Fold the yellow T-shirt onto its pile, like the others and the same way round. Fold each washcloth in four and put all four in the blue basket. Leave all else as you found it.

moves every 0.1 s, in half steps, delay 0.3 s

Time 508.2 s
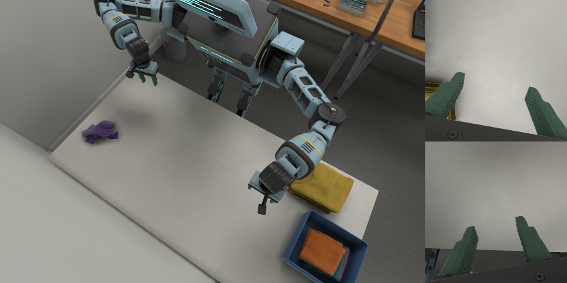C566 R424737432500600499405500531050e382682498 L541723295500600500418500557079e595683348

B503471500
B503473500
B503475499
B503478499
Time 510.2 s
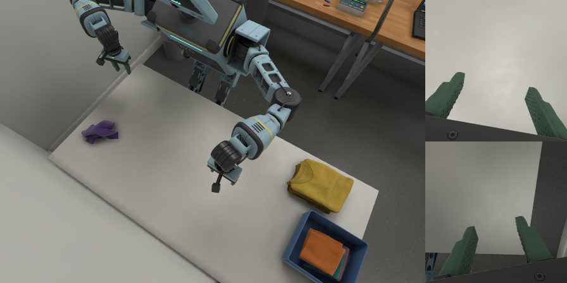C566 R393737449500600499405500531050e351682515 L509723311500600500418500557079e563683364

B501492500
B501492500
B501491499
B501490499
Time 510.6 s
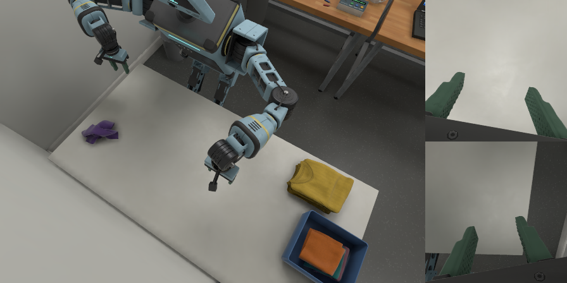C566 R390737450500600499405500531050e349682516 L506723312500600500418500557079e560683365

B501490500
B501490500
B501490500
B501490500
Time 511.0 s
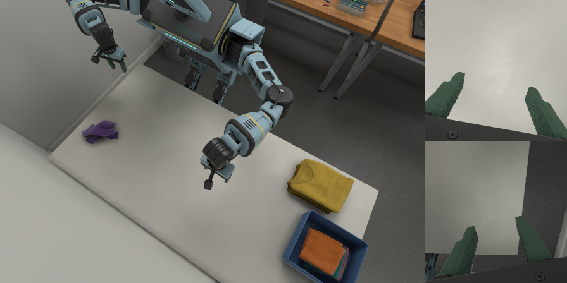C566 R387737452500600499405500531050e345682518 L502723314500600500418500557079e556683367

B501490500
B501489500
B501489500
B501490500
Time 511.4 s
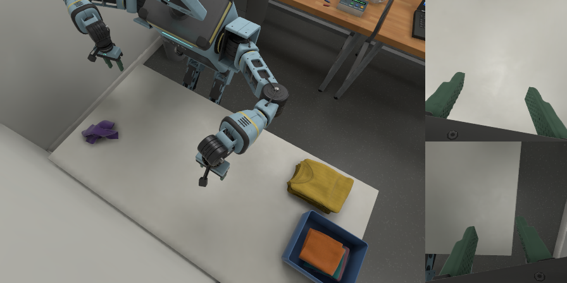C566 R383737454500600499405500531050e341682520 L498723316500600500418500557079e553683369

B501490499
B501490499
B501491500
B501491500
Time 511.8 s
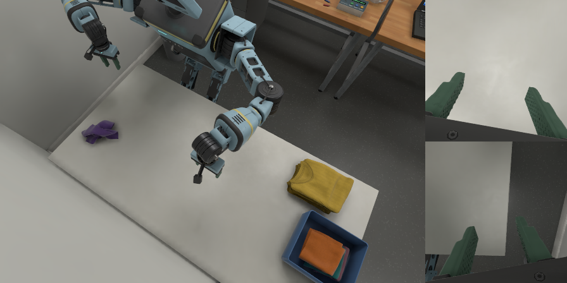C566 R379737457500600499405500531050e337682522 L494723318500600500418500557079e548683371

B501491500
B501492500
B501493500
B501494500
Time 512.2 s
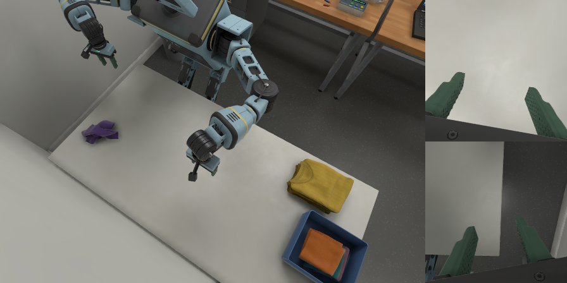C566 R375737459500600499405500531050e333682525 L490723320500600500418500558079e544683373

B501495500
B501495500
B500496500
B500497500
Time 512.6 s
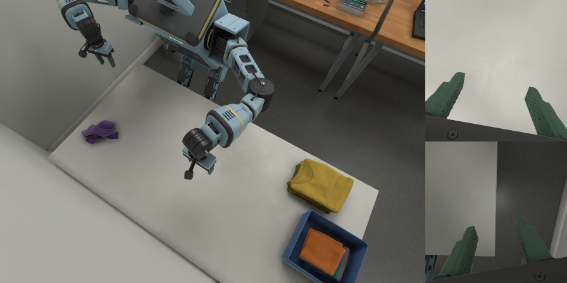C566 R372737460500600499405500531050e330682526 L487723322500600500418500558079e542683374

B500498500
hold
hold
hold
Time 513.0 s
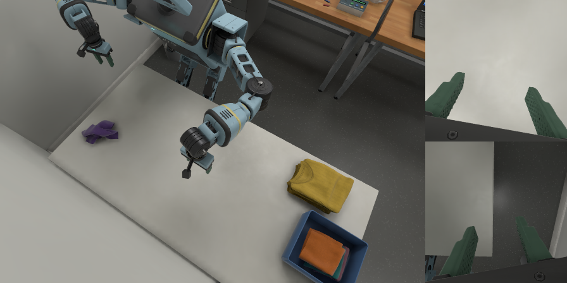C566 R370737461500600499405500531050e329682527 L486723323500600500418500558079e540683375

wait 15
R496500493500498500500 L486500509499506501500
R491500486497496500504 L471502519499510501500
R487500482496496502500 L459502527499514501500
R484502479496494502503 L452504531497518503500
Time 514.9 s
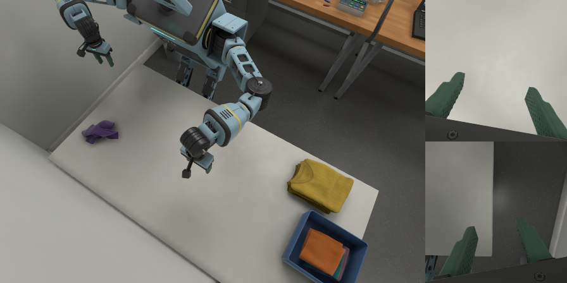C566 R370737461500600499405500531050e329682527 L486723323500600500418500558079e540683375

R483502474496492502500 L445504536499520504500
R483500471496492502503 L439506539499522504503
R480500468494492500500 L434508542496524504500e476494494
R479502467493492502504 L428510545496526504500e474494495
